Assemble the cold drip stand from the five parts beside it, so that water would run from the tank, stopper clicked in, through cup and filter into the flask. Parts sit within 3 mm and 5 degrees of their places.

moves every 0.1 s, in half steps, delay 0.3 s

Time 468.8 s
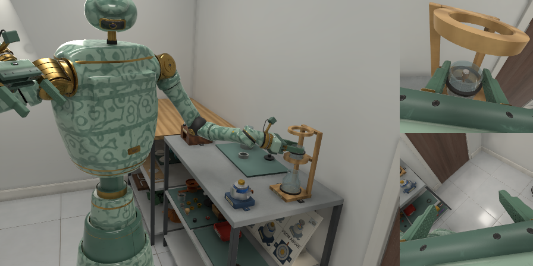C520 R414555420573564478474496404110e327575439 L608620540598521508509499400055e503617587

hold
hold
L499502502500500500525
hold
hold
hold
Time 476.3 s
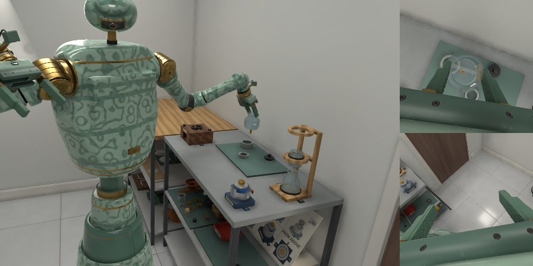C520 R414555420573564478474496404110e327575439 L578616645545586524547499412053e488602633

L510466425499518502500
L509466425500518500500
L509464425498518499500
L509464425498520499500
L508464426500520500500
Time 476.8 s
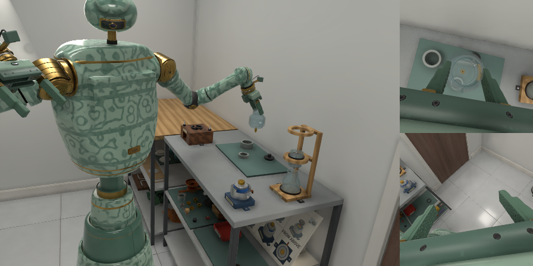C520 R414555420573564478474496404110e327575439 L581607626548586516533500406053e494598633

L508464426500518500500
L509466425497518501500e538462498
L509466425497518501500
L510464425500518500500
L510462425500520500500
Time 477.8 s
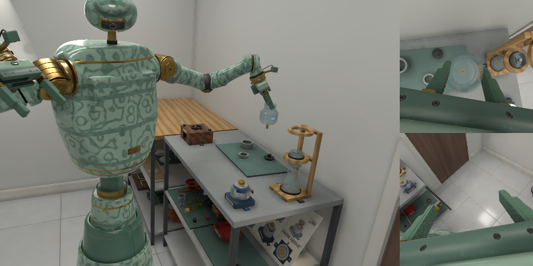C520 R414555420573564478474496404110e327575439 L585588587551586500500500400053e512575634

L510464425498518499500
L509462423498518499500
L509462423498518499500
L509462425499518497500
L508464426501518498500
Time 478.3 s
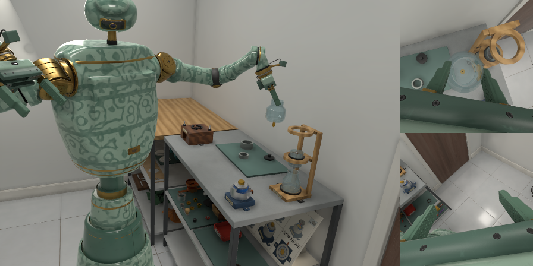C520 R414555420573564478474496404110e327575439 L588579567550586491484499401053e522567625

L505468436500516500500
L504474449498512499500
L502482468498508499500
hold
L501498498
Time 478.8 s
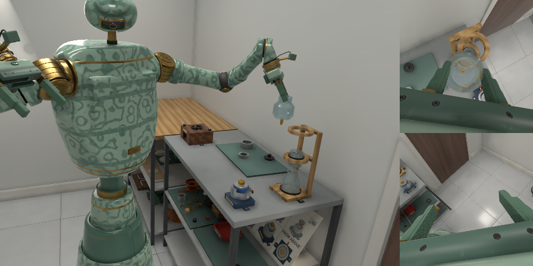C520 R414555420573564478474496404110e327575439 L590570549548586484469499405053e532568607

hold
hold
L514500493501500498500
L531500486
L548502478
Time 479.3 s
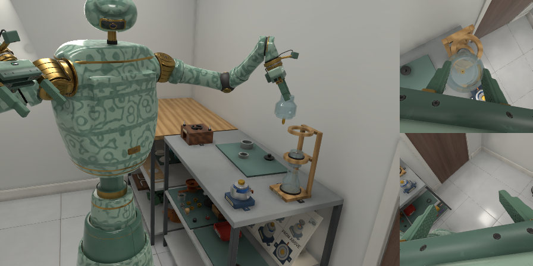C520 R414555420573564478474496404110e327575439 L590569546547586482467499406053e534568603

L560504475
L560510475501500498500
L552518478
L531530486
L514538493
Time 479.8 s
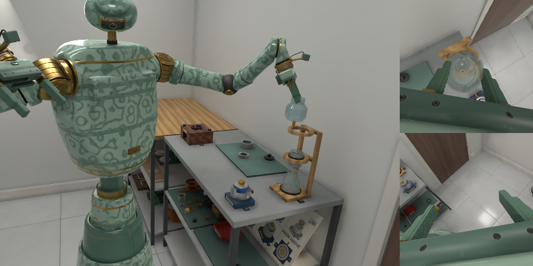C520 R414555420573564478474496404110e327575439 L601570541547586482467499406053e536568594

L503536499
L499526502e494520504
L499520502
L500518500
L501520498
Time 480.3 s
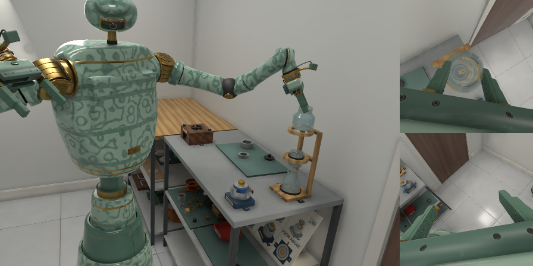C520 R414555420573564478474496404110e327575439 L607579538548586483467500406053e536571588

L503522499
L504516500
L503510499
hold
hold
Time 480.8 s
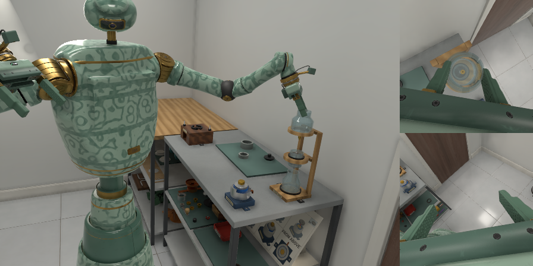C520 R414555420573564478474496404110e327575439 L607582539548586482467500406053e535574589

L505510498502500501527
hold
hold
hold
hold
L497498501
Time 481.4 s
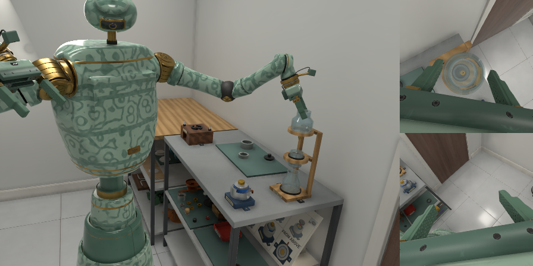C520 R414555420573564478474496404110e327575439 L607584538548586483467500406080e535575589

L490496502498500499500
L476488509498500495500
L455480521496500489500
L436478532493498486500
L434496551495494487500
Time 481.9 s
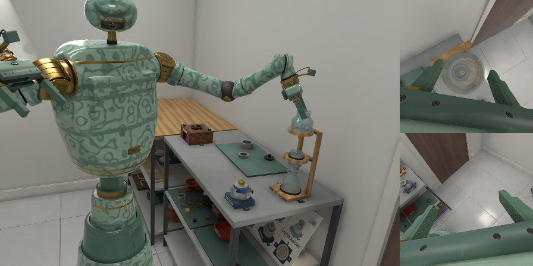C520 R414555420573564478474496404110e327575439 L606583538549586483467500406080e535575590

L448526569498490495500e459510593
L463550580499486502500e453506591
L472560584500482504500e450498589
L476564584500482504500e449492582
L479564583500482504500e447494572
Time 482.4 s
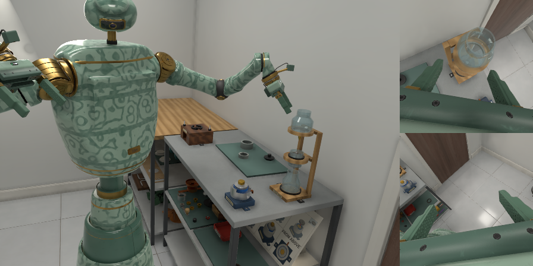C520 R414555420573564478474496404110e327575439 L593582549558579482471500404080e528578610

L484566581502482505500e448508555
L489568581503482504500e447530537
L494572579501482503500e447548524
L499572579501480503500e449550514
L503574579502480505500e455546506
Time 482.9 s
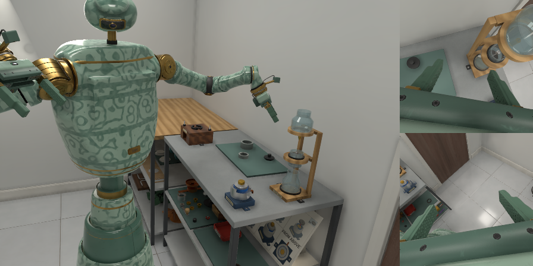C520 R414555420573564478474496404110e327575439 L587599571558581491487499401080e514578630

L508574579502480505500
L512576574501480503500
L515576571501480503500
L517576572501482503500
L519576573501482503500e485526489
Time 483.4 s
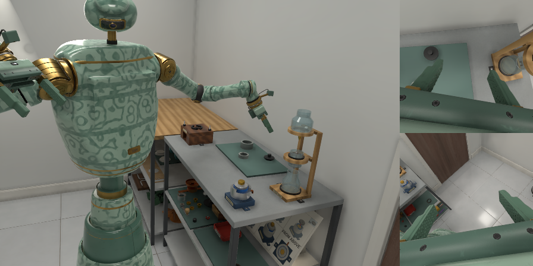C520 R414555420573564478474496404110e327575439 L587618592555583501504499400080e501590634

L519574568501482503500
L516568560501484503500
L515554549502486501500
L512542536502490501500
L507528523500494500500
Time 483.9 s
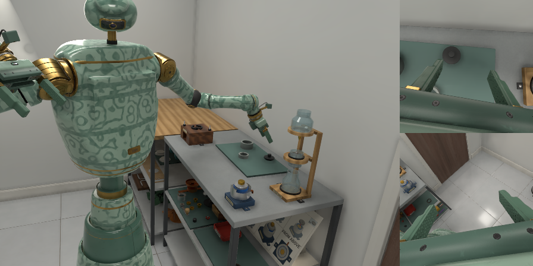C520 R414555420573564478474496404110e327575439 L592638611552585510521499402080e497596632

L502512510500498500500
hold
hold
hold
L509520500499500502466
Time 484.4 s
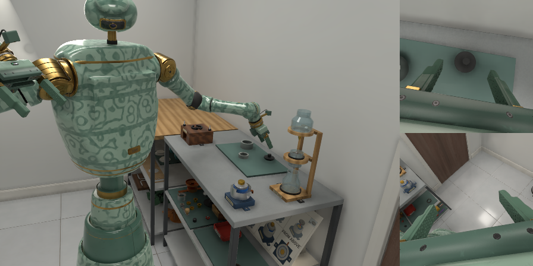C520 R414555420573564478474496404110e327575439 L594648619550585515528500404080e497598631

L517540501497500501500
L522554506
L521560507
L517552506
L514538504
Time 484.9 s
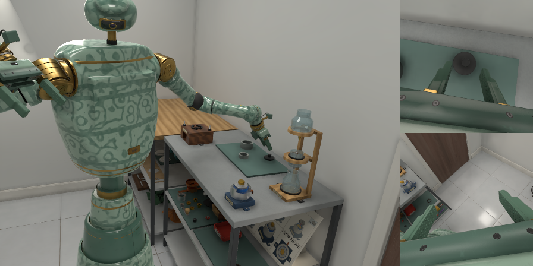C520 R414555420573564478474496404110e327575439 L597653619549586514528499404046e499598629

L508520502
hold
hold
hold
L500498500500500500460
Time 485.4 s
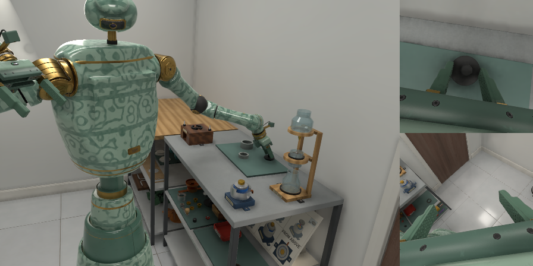C520 R414555420573564478474496404110e327575439 L601664620549586514528499404046e503601623

L500500500500500500460
L500500500500500500469
hold
hold
hold
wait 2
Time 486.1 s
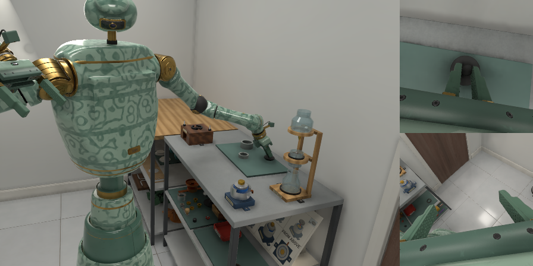C520 R414555420573564478474496404110e327575439 L600664620550586514528499404018e503601623

L500488500e498502499
L500468500
L498444490
L494426471500504500500
L491416452499510502500
L491414439499512502500e505484513
L490412431499514502500e510486507
L488412431500514500500e514482504
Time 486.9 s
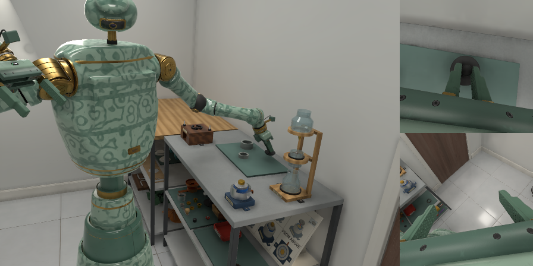C520 R414555420573564478474496404110e327575439 L600653618550586513527499404018e502599626

L490410431500514500500e521476503
L490412431499514502500e527474499
L488412431499514502500
L488412431499512502500
L488412431497514501500
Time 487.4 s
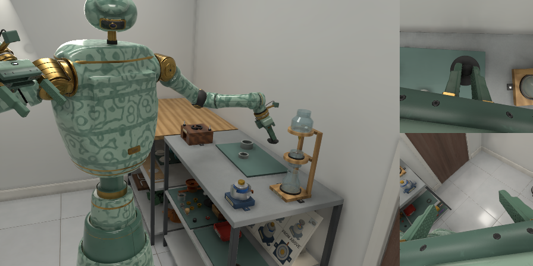C520 R414555420573564478474496404110e327575439 L597630601551586507515499401018e504594628

L489410433497514501500
L487410432500514500500e542456482
L487412432500514500500e543460474
L490412431499514502500e544462467
L490412431497514501500e545464459
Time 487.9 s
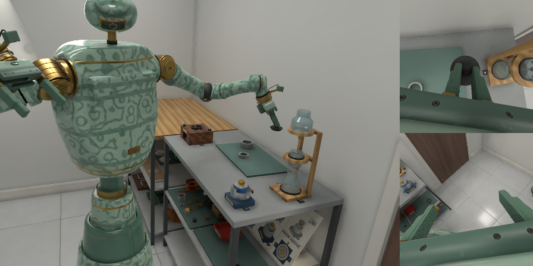C520 R414555420573564478474496404110e327575439 L594607583551586501503499400018e514584627

L493410430498514499500e546468449
L494414427500514500500e547472438
L501420423500514500500
L510424421498514499500
L525440423498514499500
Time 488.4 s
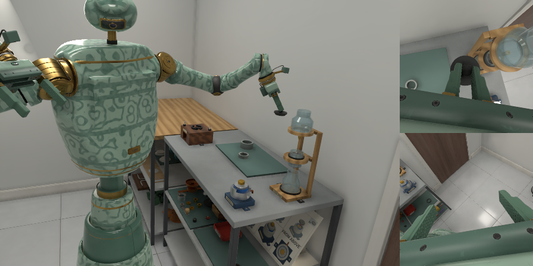C520 R414555420573564478474496404110e327575439 L591584565551586494490499400018e525574618

L541468431498512499500
L546494444498510499500
L540512466499506497500
L525516485
L511510496
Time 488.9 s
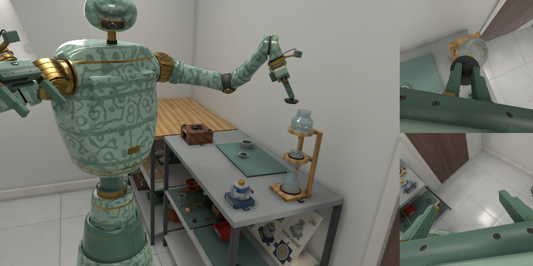C520 R414555420573564478474496404110e327575439 L595568545549586488478499402018e536568596

hold
hold
hold
L514504498e500506485
L529506496501500498500
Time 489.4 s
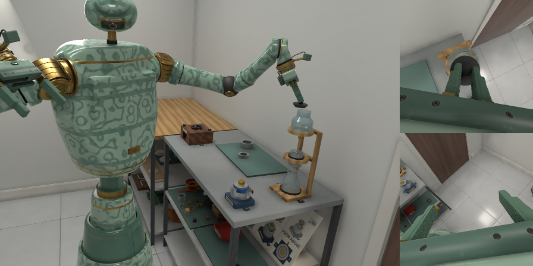C520 R414555420573564478474496404110e327575439 L601570540549586486475499403018e537569589

L524514496
L512518499
L504522502
L502520501
L500518500
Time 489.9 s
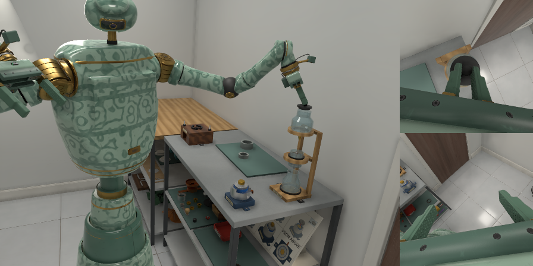C520 R414555420573564478474496404110e327575439 L605572539550586487475499403018e537570586

L500518500
L500524500
L500530500
L500530500
hold
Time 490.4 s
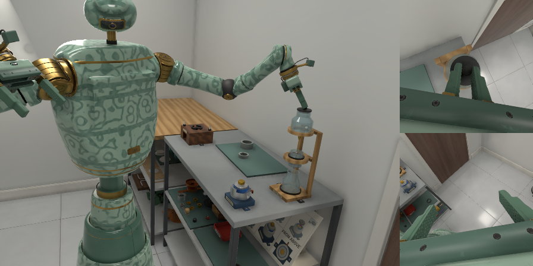C520 R413555420573564478474496404110e327575439 L606575539552585486475499403018e536572587

hold
hold
L501514498
L502504501
L500494500
L500486500
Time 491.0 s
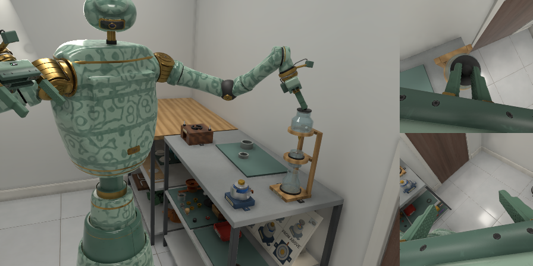C520 R413555420573564478474496404110e327575439 L606576539552584486476499403018e536573588

L500486500
hold
hold
L500498500
hold
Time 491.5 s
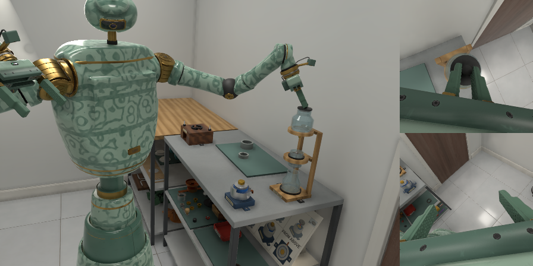C520 R414555420573564478474496404110e327575439 L606574539550586487475499403018e537571586

L500502500
L497506501
L499508502
L499506502
hold
hold
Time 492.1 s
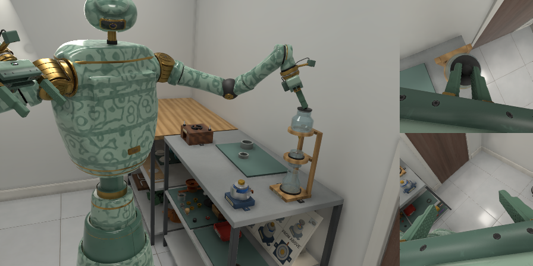C520 R414555420573564478474496404110e327575439 L606575539550586487475499403018e536572587

hold
L500500500500500500540
L500498500500500500540
L500500500500500500535
hold
hold
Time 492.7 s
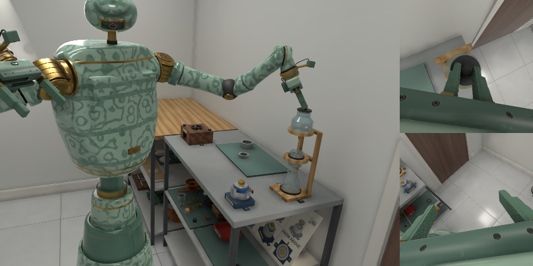C520 R414555420573564478474496404110e327575439 L606576539550585487475499403035e536572587

hold
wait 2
L493490501
L482474505
L464464510499500497500
L441462517497502492500
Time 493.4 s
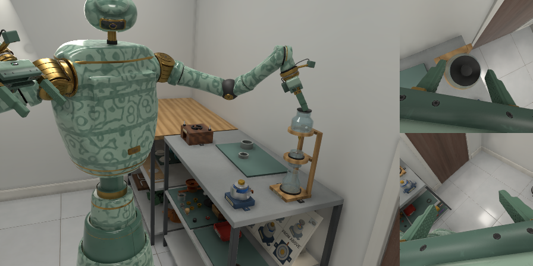C520 R414555420573564478474496404110e327575439 L606576539550586487475499403070e536572587

L422470521497502488500
L409482524497502483500e477512578
L412492523497502483500
L422496521496502485500
L440498516496502489500
